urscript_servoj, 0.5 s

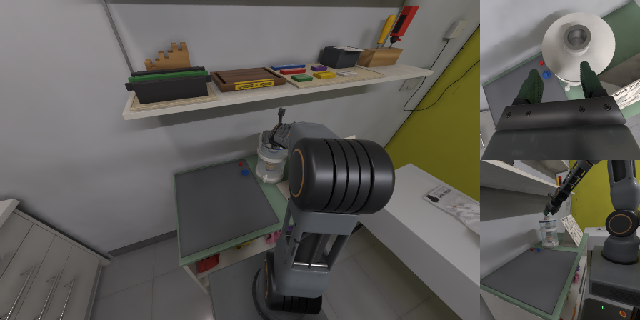R joints 24 4 117 29 7 -31, 534 -196 325, 75 -27 -61, -34 -94 0, 64. Torso joints 511. Base. Camera 18 140 744, 69 -25 -68, -33 -94 0
servoj([0.4149, 0.0721, 2.0504, 0.5020, 0.1183, -0.5427])
rq_move(81)
set_torso([0.511])
set_base([0.000, 0.000, 0.0000])

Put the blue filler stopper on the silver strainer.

servoj([0.3291, 0.0475, 2.1317, -0.6308, 0.0926, 0.6845])
rq_move(82)
